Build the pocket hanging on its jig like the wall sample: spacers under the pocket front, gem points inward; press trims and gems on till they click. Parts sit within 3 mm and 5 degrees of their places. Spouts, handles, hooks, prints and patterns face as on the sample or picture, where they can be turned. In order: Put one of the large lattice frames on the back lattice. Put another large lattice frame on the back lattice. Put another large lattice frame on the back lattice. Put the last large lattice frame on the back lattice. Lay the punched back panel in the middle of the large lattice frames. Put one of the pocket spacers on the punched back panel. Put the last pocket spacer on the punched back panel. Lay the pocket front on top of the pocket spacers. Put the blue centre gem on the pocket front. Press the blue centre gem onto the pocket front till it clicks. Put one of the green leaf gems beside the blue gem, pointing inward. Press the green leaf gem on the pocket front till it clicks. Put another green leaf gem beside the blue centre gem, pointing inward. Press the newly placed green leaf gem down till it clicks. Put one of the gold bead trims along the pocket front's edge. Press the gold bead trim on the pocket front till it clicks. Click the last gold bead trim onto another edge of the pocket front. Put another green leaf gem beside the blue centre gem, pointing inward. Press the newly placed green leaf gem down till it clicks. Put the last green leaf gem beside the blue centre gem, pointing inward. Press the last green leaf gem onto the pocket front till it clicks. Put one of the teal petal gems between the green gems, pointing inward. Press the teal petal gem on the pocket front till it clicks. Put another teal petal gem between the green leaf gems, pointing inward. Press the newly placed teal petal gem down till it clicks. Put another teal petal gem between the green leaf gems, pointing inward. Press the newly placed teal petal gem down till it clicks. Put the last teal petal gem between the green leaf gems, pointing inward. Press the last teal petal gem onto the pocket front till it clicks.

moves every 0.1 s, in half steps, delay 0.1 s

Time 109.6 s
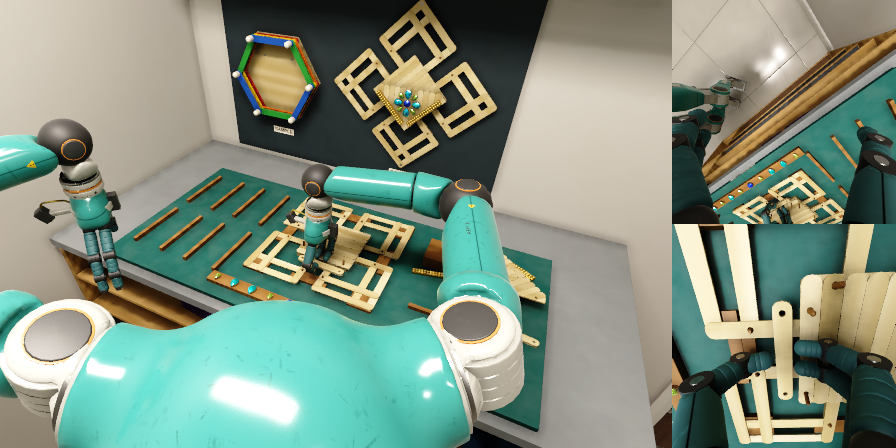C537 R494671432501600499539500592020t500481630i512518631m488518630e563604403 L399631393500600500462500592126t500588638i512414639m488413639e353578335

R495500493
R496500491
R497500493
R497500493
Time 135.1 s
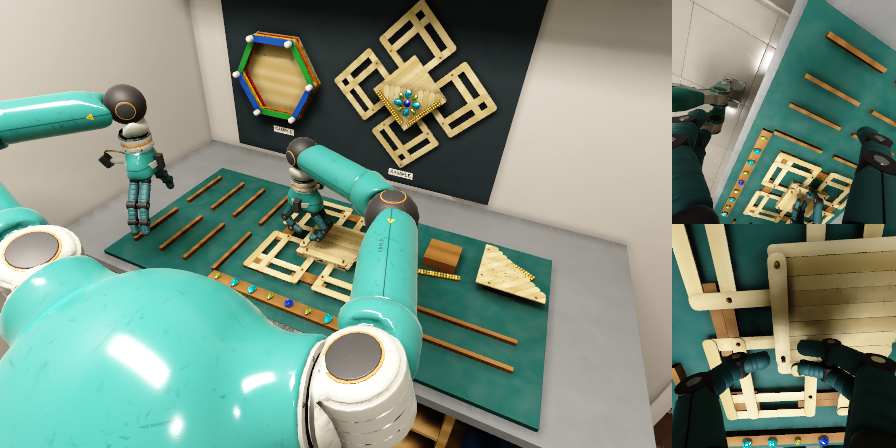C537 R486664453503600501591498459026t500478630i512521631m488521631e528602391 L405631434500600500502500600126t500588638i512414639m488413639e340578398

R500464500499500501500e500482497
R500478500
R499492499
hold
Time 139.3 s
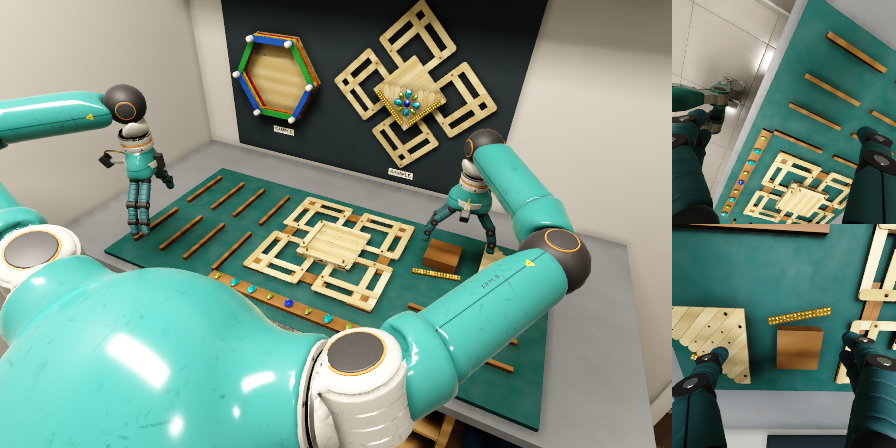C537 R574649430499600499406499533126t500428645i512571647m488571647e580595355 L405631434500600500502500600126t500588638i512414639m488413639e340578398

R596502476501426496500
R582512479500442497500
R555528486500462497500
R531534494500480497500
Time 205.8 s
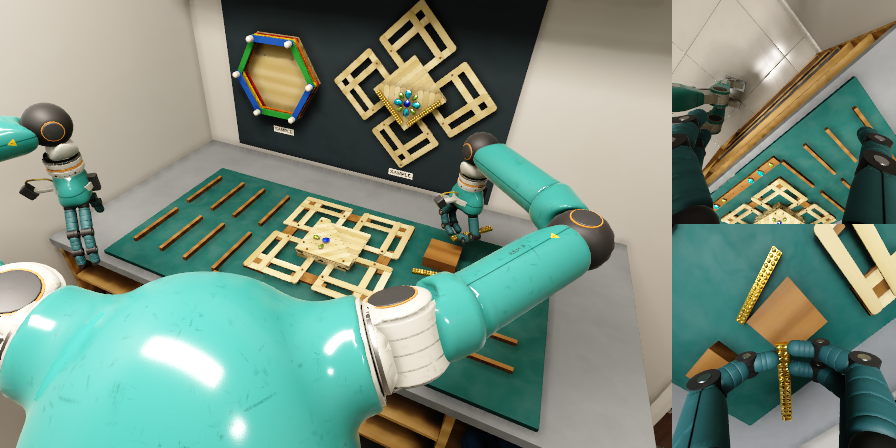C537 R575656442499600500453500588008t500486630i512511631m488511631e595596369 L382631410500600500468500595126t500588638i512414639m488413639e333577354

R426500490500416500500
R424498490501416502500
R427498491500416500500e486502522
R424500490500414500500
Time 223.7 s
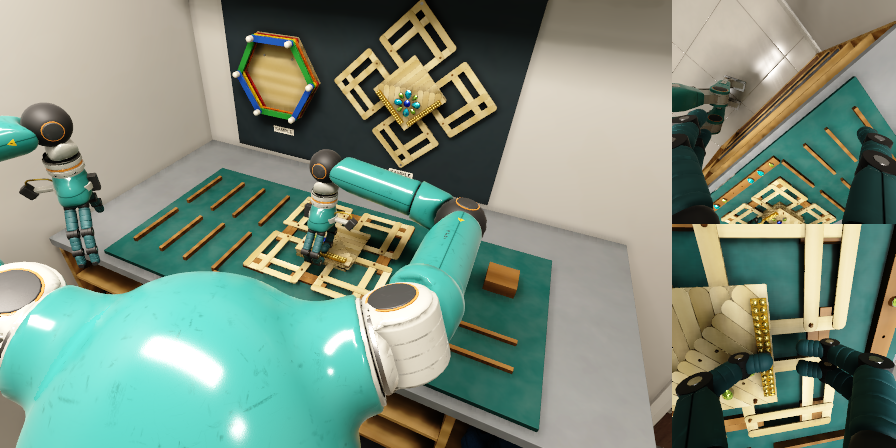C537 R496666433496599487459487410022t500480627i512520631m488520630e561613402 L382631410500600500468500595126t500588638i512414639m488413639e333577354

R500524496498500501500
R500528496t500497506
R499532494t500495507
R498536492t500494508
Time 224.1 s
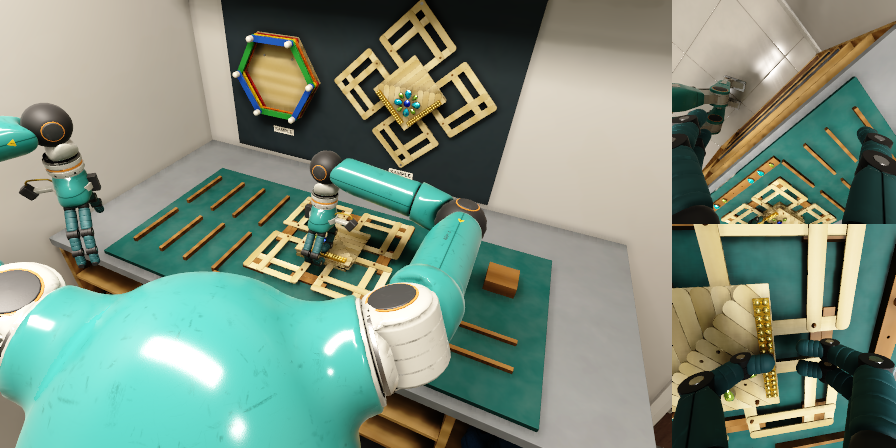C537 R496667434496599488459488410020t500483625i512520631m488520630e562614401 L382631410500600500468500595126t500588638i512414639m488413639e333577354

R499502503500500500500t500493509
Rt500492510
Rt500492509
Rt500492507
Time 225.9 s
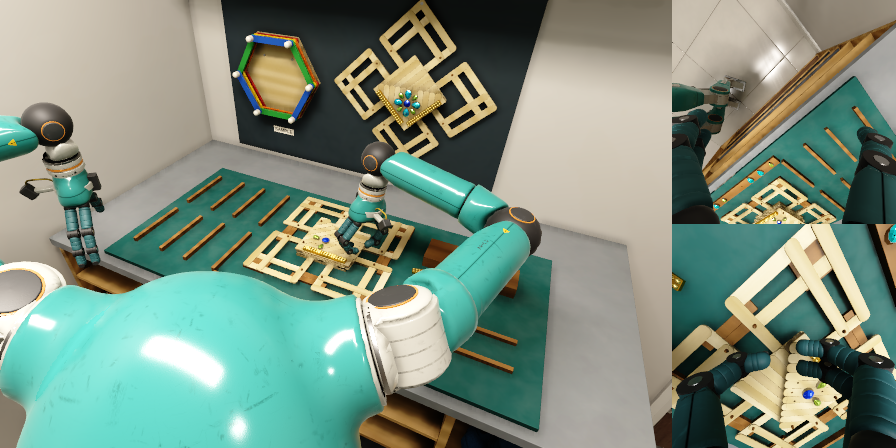C537 R521660434488599493410486458024t500478630i512520631m488520630e582609387 L382631410500600500468500595126t500588638i512414639m488413639e333577354

R593502499498580501500
R596500500499576503500
R597498502501570502500
R587504500500558500500
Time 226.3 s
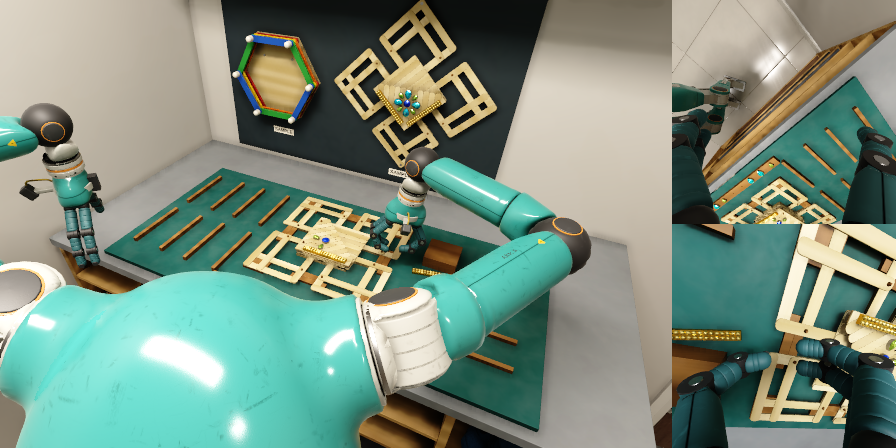C537 R539660434485599499401485509024t500479630i512520631m488520630e594603373 L382631410500600500468500595126t500588638i512414639m488413639e333577354

R569510500500540500500
R545516500500522500500
R521518501
R507516501502502499500
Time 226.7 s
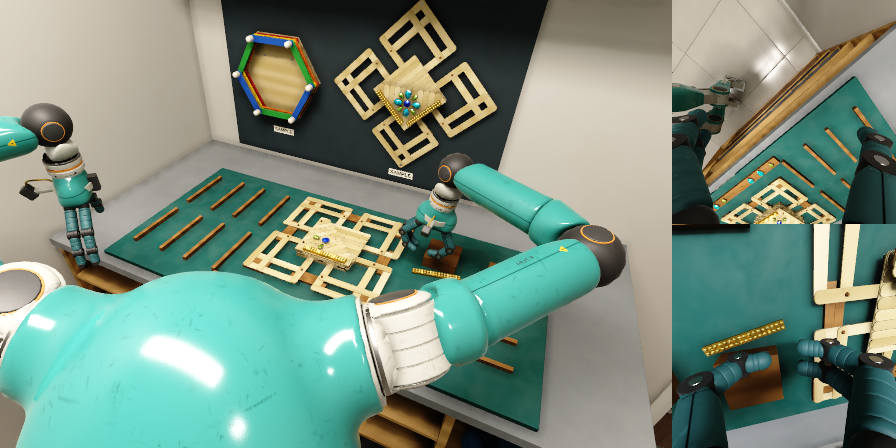C537 R556662435486599505412485545024t500479630i512520631m488520630e598600364 L382631410500600500468500595126t500588638i512414639m488413639e333577354

hold
hold
hold
hold
hold
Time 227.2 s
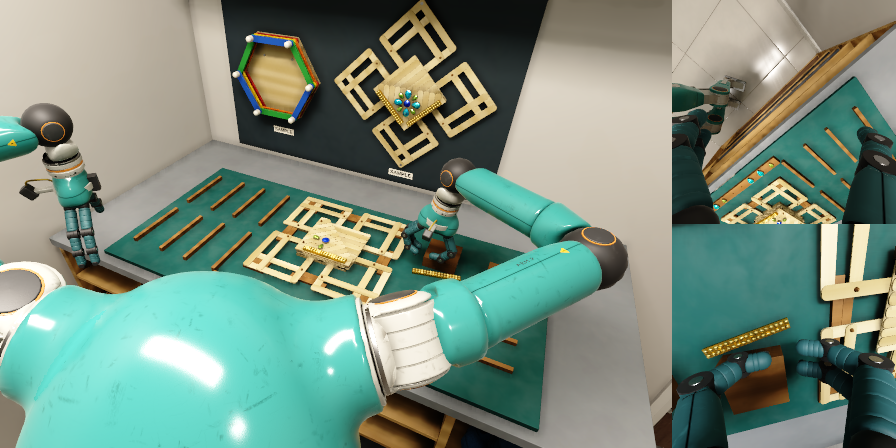C537 R557664435486599506413485546024t500479630i512520631m488520630e598600364 L382631410500600500468500595126t500588638i512414639m488413639e333577354

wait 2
R499506498498502501500
R501510497
R501512497500504500500
R501510497
R501510497500502500500
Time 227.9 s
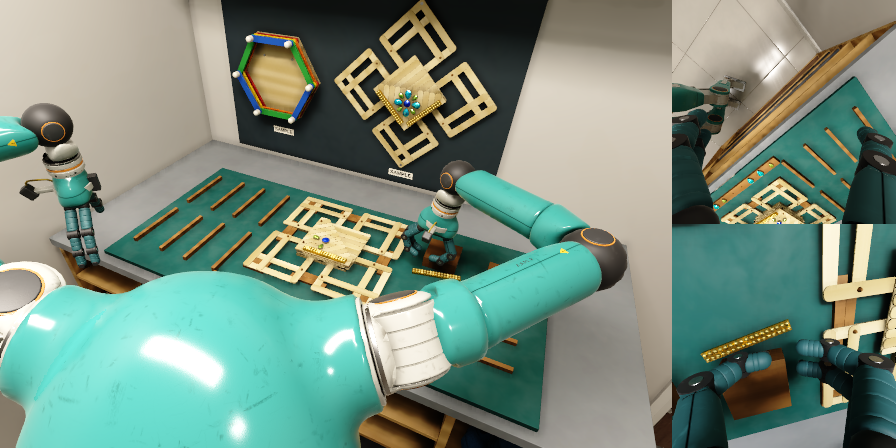C537 R557666434486599506414485548024t500479630i512520631m488520630e599601363 L382631410500600500468500595126t500588638i512414639m488413639e333577354

R502512499
R500512500500502500500
R500512500
R500512500
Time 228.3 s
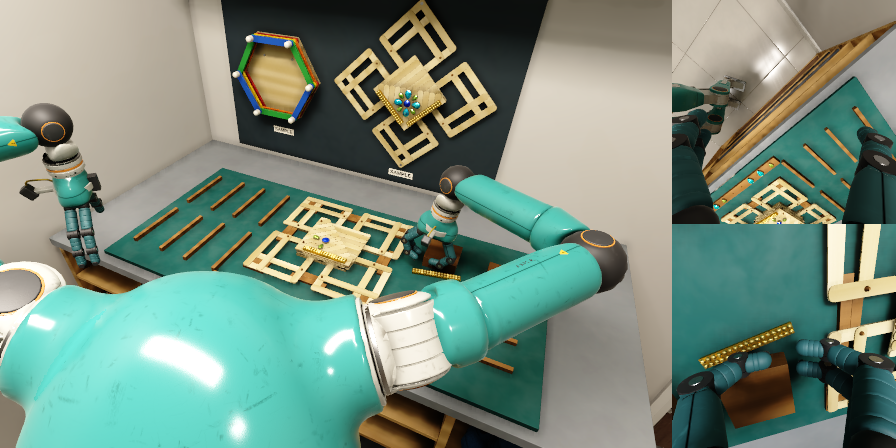C537 R558668434486599506414485549024t500479630i512520631m488520630e599601363 L382631410500600500468500595126t500588638i512414639m488413639e333577354

R500512500
R500510500
R500510500
R500510500
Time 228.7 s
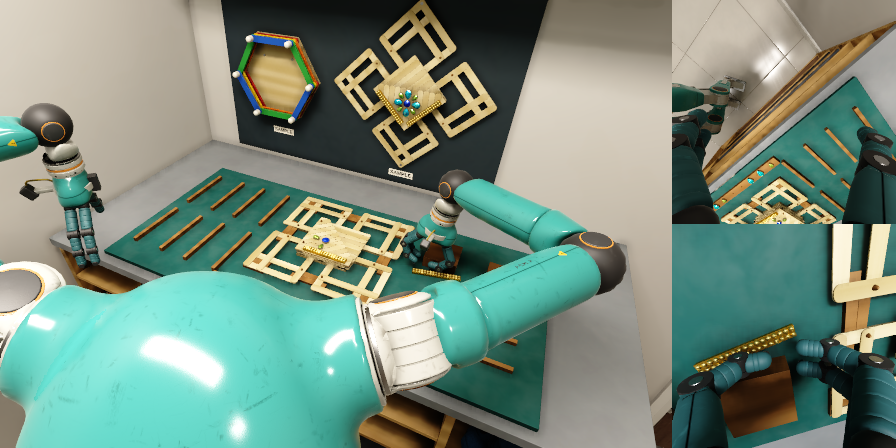C537 R558671434486599506414485549024t500479630i512520631m488520630e599602363 L382631410500600500468500595126t500588638i512414639m488413639e333577354

R500510500
R500510500
R500510500
R500498500
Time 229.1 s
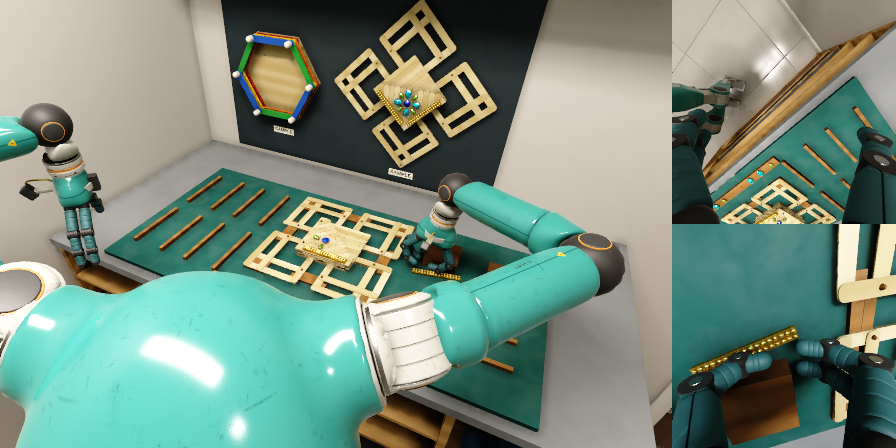C537 R558672434486599507414485549023t500479629i512520631m488520630e599603363 L382631410500600500468500595126t500588638i512414639m488413639e333577354

Rt500499501
hold
hold
hold
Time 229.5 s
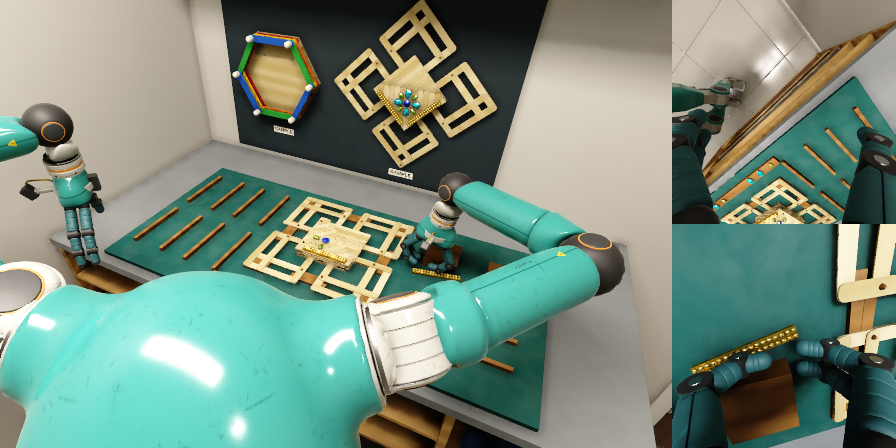C537 R558672434486599506414485549023t500479630i512520631m488520630e599603363 L382631410500600500468500595126t500588638i512414639m488413639e333577354

hold
R499502498501500502500
R497502495
R495502489
R493502486
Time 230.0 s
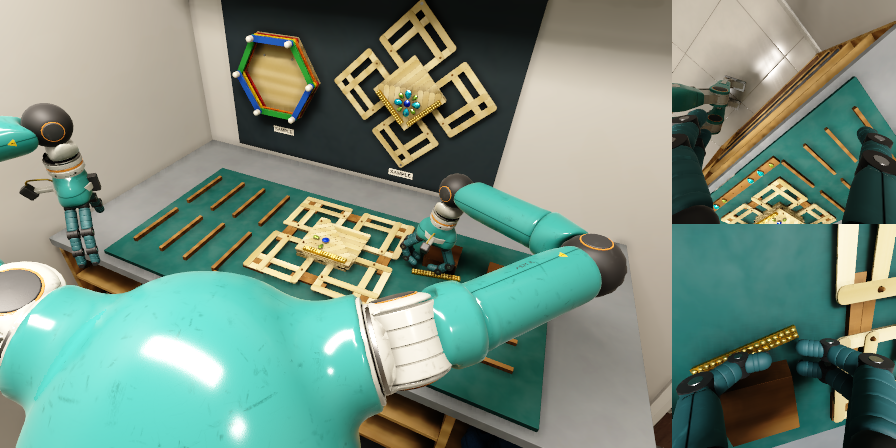C537 R557672433485599507415484549023t500479629i512520631m488520630e599603363 L382631410500600500468500595126t500588638i512414639m488413639e333577354

R493502481
R492500479
R490500480t500499501
R491500482
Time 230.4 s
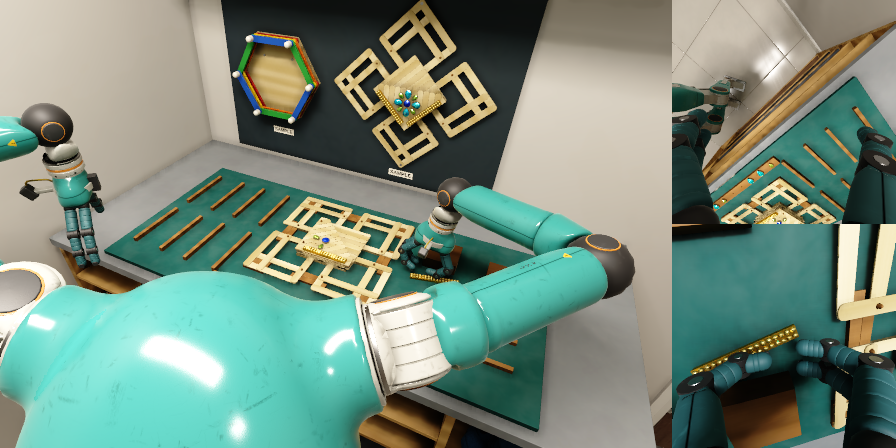C537 R556672429486599507414484549023t500479629i512520631m488520630e600601361 L382631410500600500468500595126t500588638i512414639m488413639e333577354

R493500481
R490502480
R491502482
R494502483
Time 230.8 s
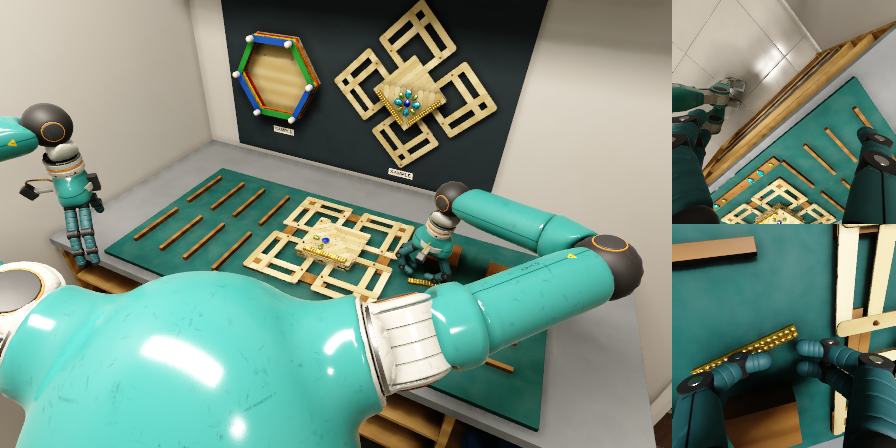C537 R554672425486599507414484549023t500479629i512520631m488520630e601600358 L382631410500600500468500595126t500588638i512414639m488413639e333577354

R497502488t500499501
R496500493
R498492496
R501484497500502500500
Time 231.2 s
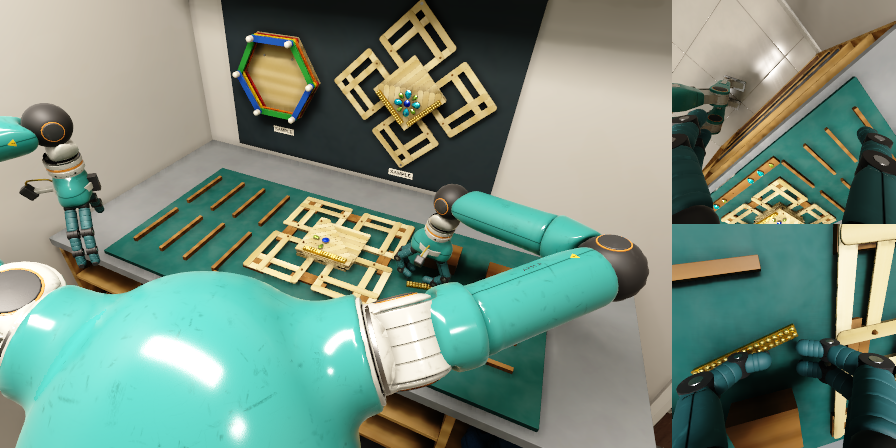C537 R553672423485599507414484549023t500479629i512520631m488520630e601599357 L382631410500600500468500595126t500588638i512414639m488413639e333577354

R504484498499514498500
R506488495496528497500t500500499
R512492492496546495500
R513494491495562494500
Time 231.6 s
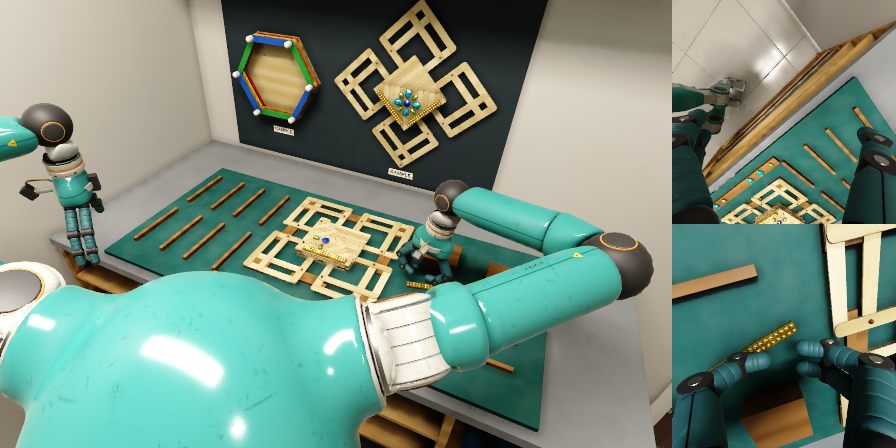C537 R554669422488599507423486562024t500478630i512520631m488520630e601597356 L382631410500600500468500595126t500588638i512414639m488413639e333577354

R513494489493574495500
R513494491490580494500
R513494491488580495500
R513496491489578496500
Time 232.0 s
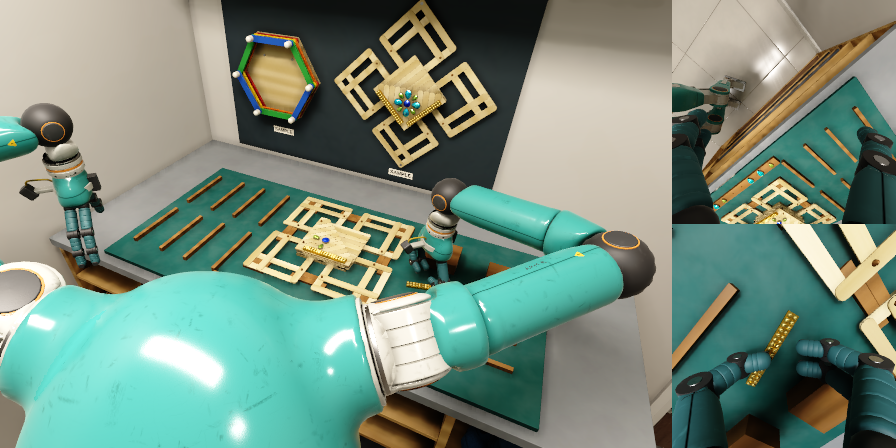C537 R557668420497600506460493591024t500478629i512520631m488520630e601596356 L382631410500600500468500595126t500588638i512414639m488413639e333577354

R513496491490568498500
R512496492491556500500
R510498493494538501500
R507498496496522502500
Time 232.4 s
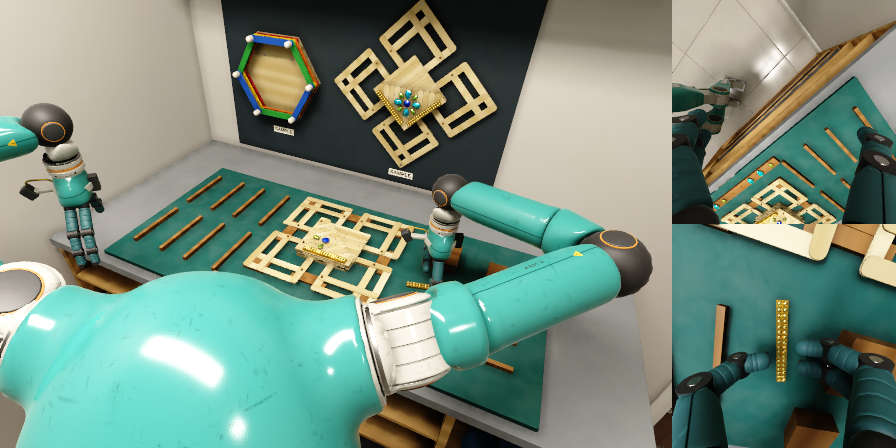C537 R560667418501600499513501599024t500478629i512520631m488520630e601596357 L382631410500600500468500595126t500588638i512414639m488413639e333577354

R504498498498512501500
hold
hold
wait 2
R500504500
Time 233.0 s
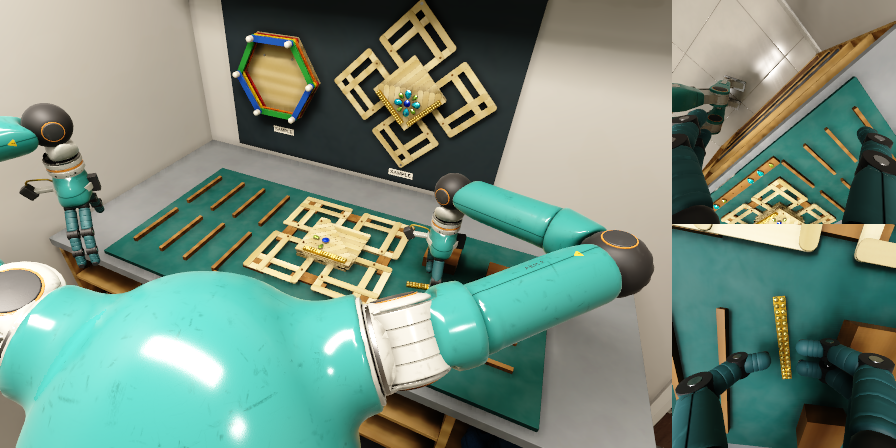C537 R561666417500600498521502598024t500478629i512520631m488520630e601596356 L382631410500600500468500595126t500588638i512414639m488413639e333577354

R500508500502498499500
R500510500502496499500
R500512500502496499500
R500512500503496501500
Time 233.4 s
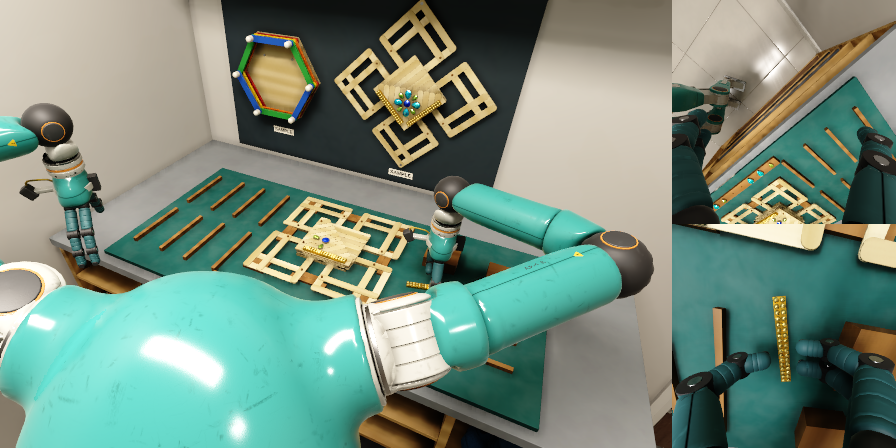C537 R561668417501600499519501598024t500478629i512520631m488520630e601596356 L382631410500600500468500595126t500588638i512414639m488413639e333577354

R500512500e501496502
R500510500502496499500
R500510500
R500514500
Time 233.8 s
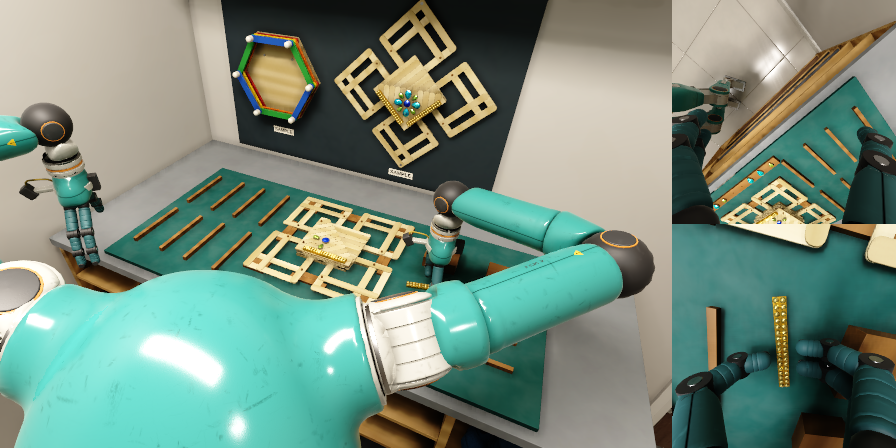C537 R561671417501600500516500599024t500478629i512520631m488520630e601596356 L382631410500600500468500595126t500588638i512414639m488413639e333576354

R501512502
R500510500
R500510500
R500510500
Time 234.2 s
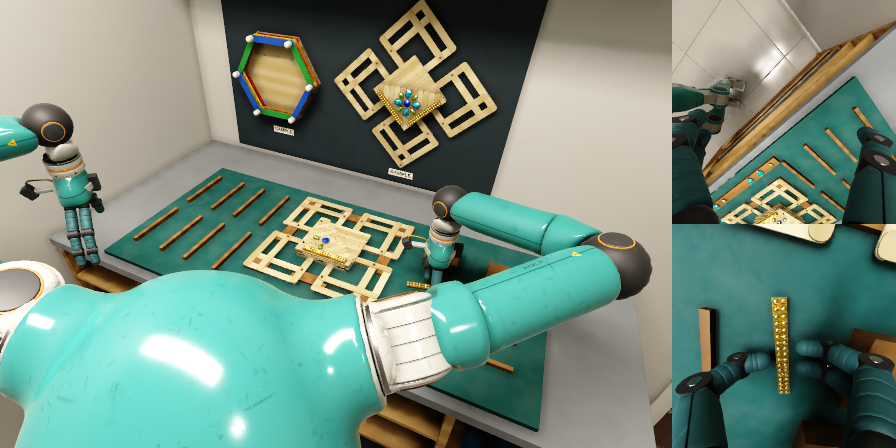C537 R561673417501600500516499599024t500478629i512520631m488520630e601597356 L382631410500600500468500595126t500588638i512414639m488413639e333577354

R502510499
R500508500
R500508500
R500510500
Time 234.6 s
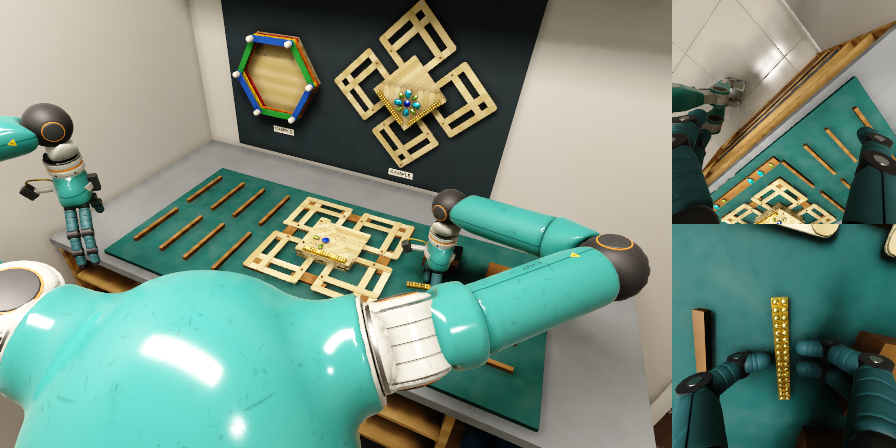C537 R561675417501600500516500599024t500478629i512519631m488520630e601598357 L382631410500600500468500595126t500588638i512414639m488413639e333577354

R500500500i500501500
hold
Rt500500501
hold
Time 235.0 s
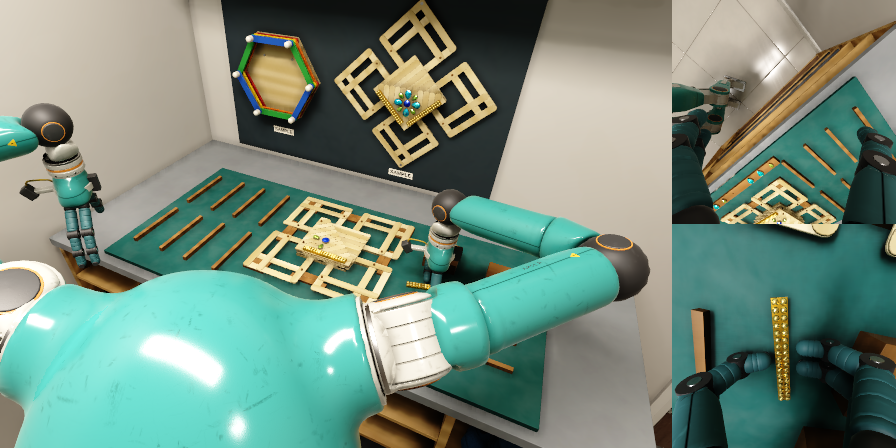C537 R561675417501600500516500599024t500479629i512520631m488519630e601598357 L382631410500600500468500595126t500588638i512414639m488413639e333577354

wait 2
R500496500
R500490500499502503500t500504500i500496500m500496500
Rt500505500i500495500
Rt500505500i500495500m500496501
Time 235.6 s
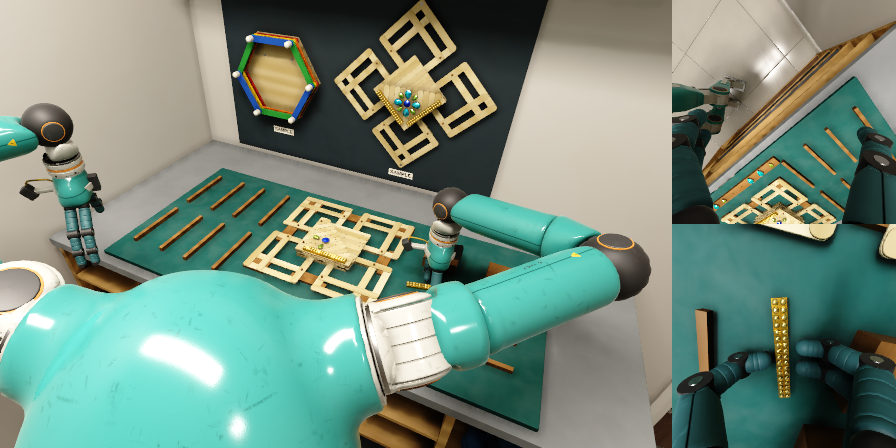C537 R561674417500600500517500599023t500479630i512520631m488519630e601598356 L382631410500600500468500595126t500588638i512414639m488413639e333577354

Rt500504500i500495500m500496500
Rt500503500i500495500m500495500
Rt500503500i500495500m500495500
Rt500503500i500495500m500495500
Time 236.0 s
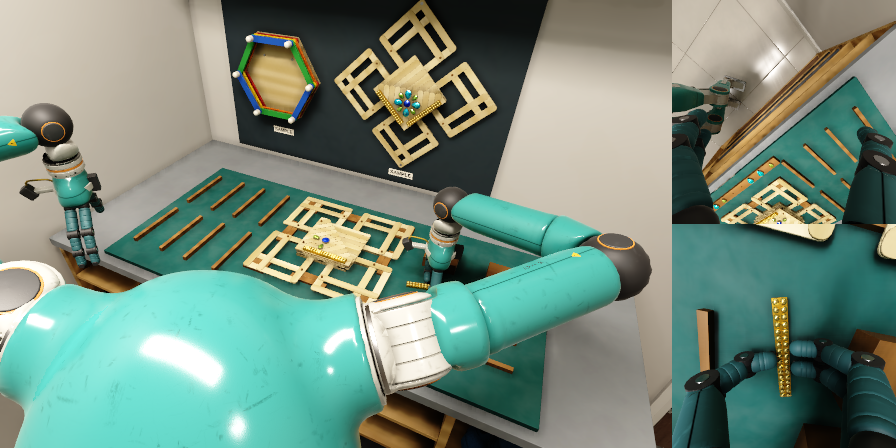C537 R561674417499600500517500599011t500485630i512513631m488513630e601598356 L382631410500600500468500595126t500588638i512414639m488413639e333577354

Rt500499500i500499500m500500501
Rt500501499i500499499m500499499
Rt500502497i500498498m500498498
Rt500503498
Rt500504499i500497499m500497499
Rt500503499
hold
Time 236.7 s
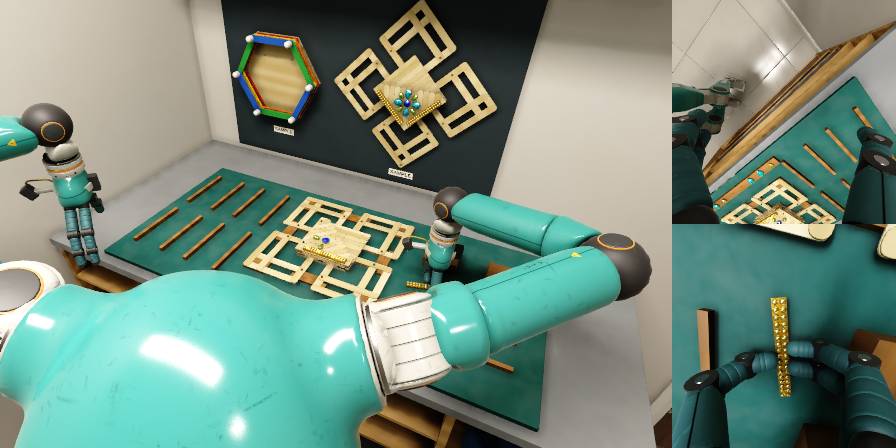C537 R561674417499600500517500599009t500485629i512511630m488511630e601598356 L382631410500600500468500595126t500588638i512414639m488413639e333577354

hold
R500492500
R500478500500498500500
R500456500500494500500
R495440503500488500500t500504498i500496498m500497498
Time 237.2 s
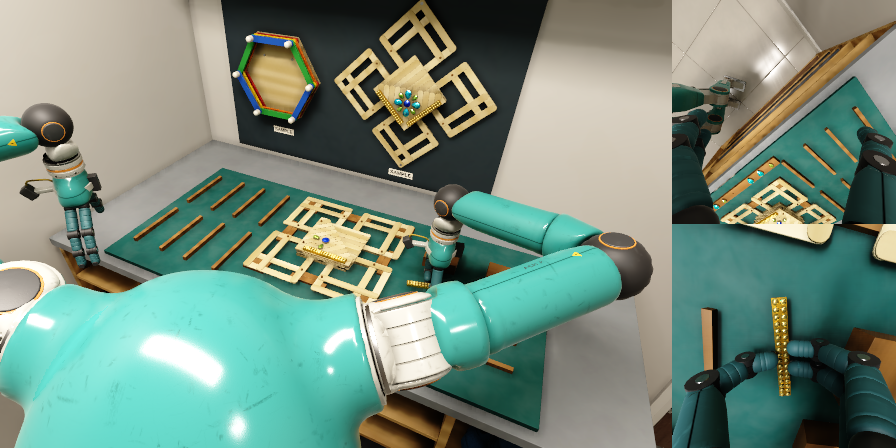C537 R561671417500600500516500599008t500486629i512511631m488511630e601597356 L382631410500600500468500595126t500588638i512414639m488413639e333577354

R474436515500474500500
R450442529500462500500
R424466544499456498500
R408488554499452498500
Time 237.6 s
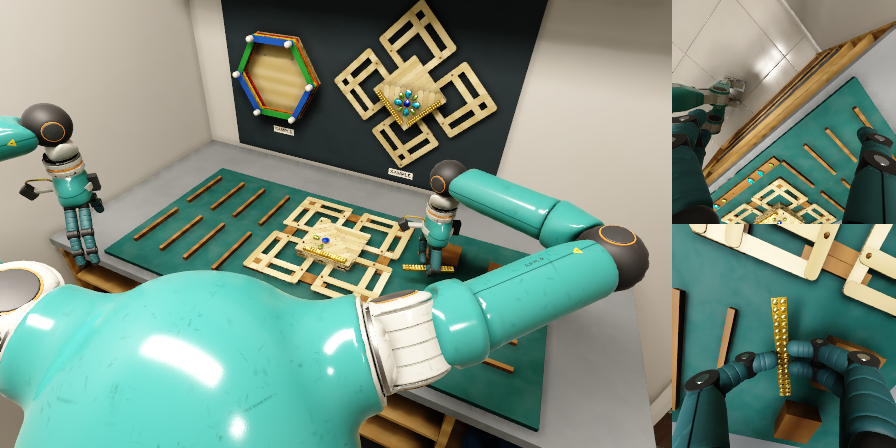C537 R555659421499600500498500600008t500486629i512511631m488511630e600596360 L382631410500600500468500595126t500588638i512414639m488413639e333577354

R404500558499450498500e442542600
R402500559500448500500
R401500557500446500500
R403500557500446500500
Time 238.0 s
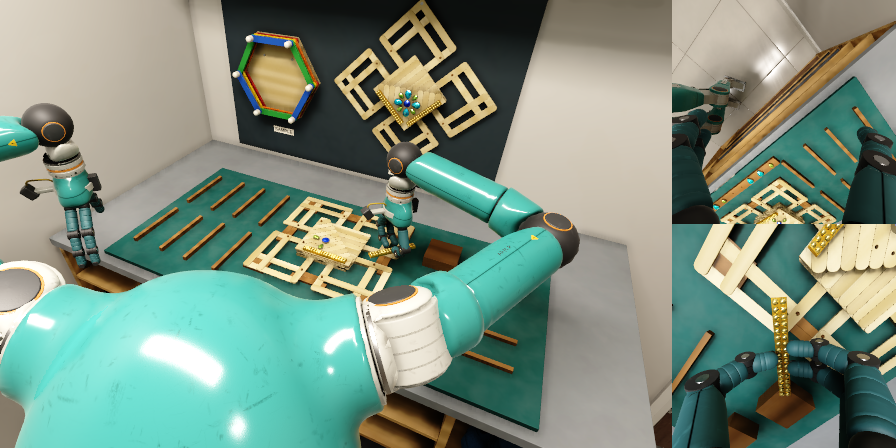C537 R535657433500600499461501592008t500486629i512511631m488511630e588605381 L382631410500600500468500595126t500588638i512414639m488413639e333577354

R404500558500448500500
R404500558502448499500
R401500557502452499500
R403500557502456499500
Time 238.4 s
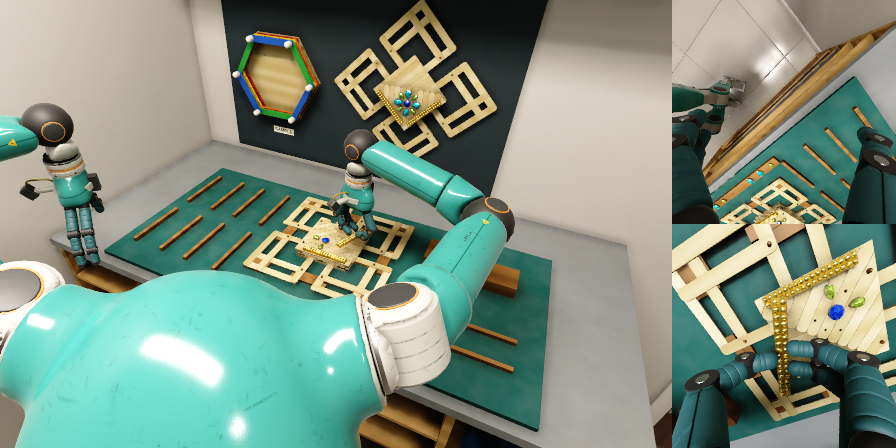C537 R513657446501600498428502570008t500486629i512511631m488511630e569609398 L382631410500600500468500595126t500588638i512414639m488413639e333577354

R408500554502462499500e405490542
R419506549502470499500e409488533
R440520536502480499500
R462534523501488502500
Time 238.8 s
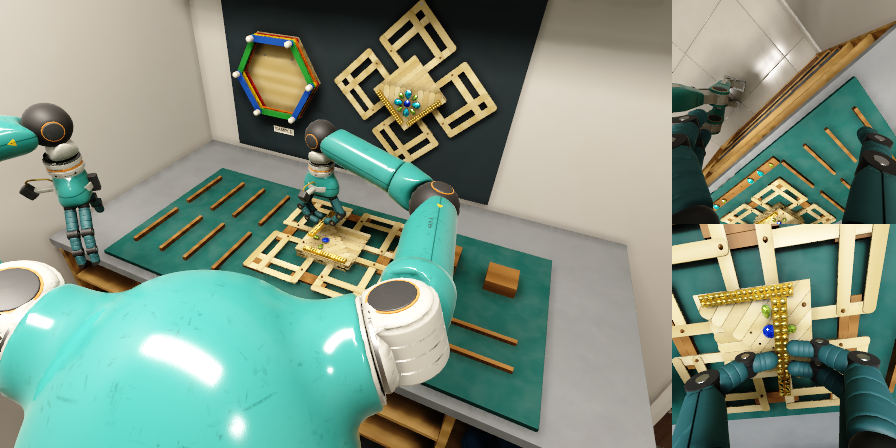C537 R494657457502600498411503546008t500486629i512511631m488511630e547608408 L382631410500600500468500595126t500588638i512414639m488413639e333576354

R482534513
R495526504
R500514500502500499500
hold
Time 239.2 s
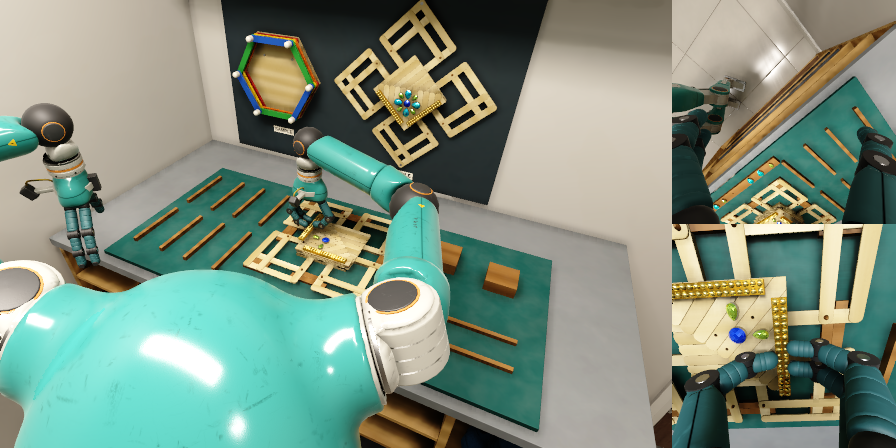C537 R488664460501600499409502541008t500486629i512511631m488511630e541611409 L382631410500600500468500595126t500588638i512414639m488413639e333576354

hold
hold
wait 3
R501500502498500501500
R504502503497500504500
